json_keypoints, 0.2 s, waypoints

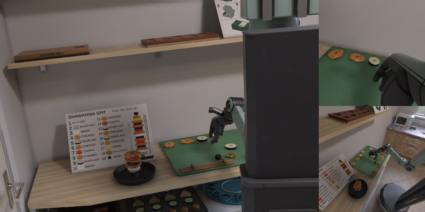R 560 201 967, -3 36 -93, 100 9 0, 39, tips 20 16 140, 20 96 141, 8 52 90, -13 49 80. Base. Camera -1034 226 1617, 95 13 -28, 11 -99 -9
{"arm": {"points": [564.2, 157.3, 1078.7, 531.1, 198.3, 967.0, 589.7, 203.8, 967.1], "thumb": [19.8, 16.1, 139.7], "index": [19.8, 95.8, 141.0], "middle": [7.7, 52.3, 90.0], "ring": [-13.4, 48.6, 79.8]}, "base": [0.0, 0.0, 0.000]}

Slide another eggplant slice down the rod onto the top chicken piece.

{"arm": {"points": [617.0, 72.3, 1066.5, 584.5, 112.8, 954.4, 642.7, 117.6, 954.5], "thumb": [19.7, 16.5, 139.2], "index": [19.8, 95.7, 140.5], "middle": [7.7, 52.3, 90.1], "ring": [-13.4, 48.7, 79.6]}, "base": [-0.1, 0.0, 0.000]}
